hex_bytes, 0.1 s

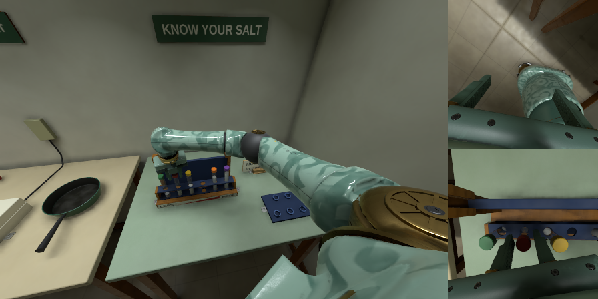R -207 465 438, -8 98 19, 92 -1 40, 34. L -325 657 -57, 0 100 0, 79 0 61, 110. Base. Head -38 37. Camera 1418, 0 60 80, 100 0 0

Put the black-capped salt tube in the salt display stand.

8097FE7D5800800800B18800800800800800800000800800800800800
